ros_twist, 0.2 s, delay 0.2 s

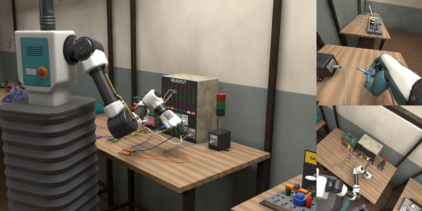R 289 -505 947, 36 -33 -87, -67 -74 0, 2, tips 18 34 106, 19 58 107, 6 46 63, -10 43 56, -22 42 51. Base. Camera -1253 -1011 1435, 90 37 -21, 38 -93 0

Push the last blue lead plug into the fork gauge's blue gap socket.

twist: {linear: {x: -0.009, y: -0.011, z: -0.003}, angular: {x: 0.01, y: -0.01, z: 0.00}}
gripper: {position: 0.000}
thumb: {thumb_x: 0.000, thumb_y: 0.000, thumb_z: 0.000}
index: {index_x: 0.000, index_y: 0.000, index_z: 0.000}
middle: {middle_x: 0.000, middle_y: 0.000, middle_z: 0.000}
ring: {ring_x: 0.000, ring_y: 0.000, ring_z: 0.000}
little: {little_x: 0.000, little_y: 0.000, little_z: 0.000}
cmd_vel: {linear: {x: 0.031, y: 0.073}, angular: {z: 0.06}}
